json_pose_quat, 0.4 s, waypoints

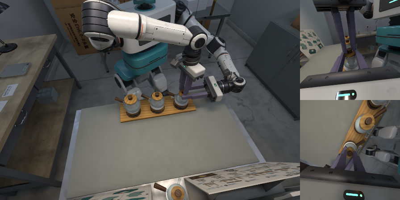R 424 -49 142, 0 0 -100, -99 16 0, 24. L 424 -48 116, -55 -83 -12, -83 55 0, 41. Base. Camera 692 -431 648, -51 34 -79, 61 79 -4
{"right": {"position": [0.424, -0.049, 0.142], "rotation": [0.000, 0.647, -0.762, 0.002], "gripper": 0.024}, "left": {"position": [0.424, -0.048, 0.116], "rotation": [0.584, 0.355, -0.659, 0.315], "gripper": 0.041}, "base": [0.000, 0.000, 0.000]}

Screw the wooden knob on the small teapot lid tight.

{"right": {"rotation": [0.001, 0.673, -0.739, 0.002], "gripper": 0.035}, "left": {"position": [0.424, -0.047, 0.116], "rotation": [0.583, 0.354, -0.660, 0.315], "gripper": 0.036}}
